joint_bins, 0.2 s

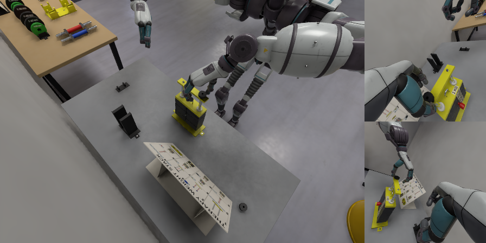R joints 109 72 -64 110 107 -54 -16, 700 -276 391, 20 24 -95, 60 74 31, 27, tips 24 26 134, 25 91 135, 9 55 93. L joints 149 41 -115 115 83 -50 48, 698 42 324, 0 0 -100, -86 51 0, 60, tips 28 -16 154, 33 -96 155, 9 -97 155. Torso joints 437. Base. Camera 1088 295 881, -38 -33 -87, -70 72 3

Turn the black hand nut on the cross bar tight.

128 128 128 128 128 128 128 58 128 128 128 128 128 128 128 128 128 127 126 127 119 133 130 119 129 125 128 128 128 128 128 128 128 128 128 128 128 128
